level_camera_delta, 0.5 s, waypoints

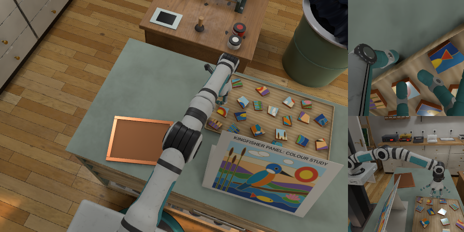R 240 1067 618, -1 100 0, 94 1 -34, 40, tips 0 -30 147, 112 -36 129, 17 18 144, -22 18 144, -112 -36 129. Base. Camera 1113, 4 90 43, 100 -4 0

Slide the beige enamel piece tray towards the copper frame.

R506519502500501499501i500500500m500500500r500499500l500500500 B500500500
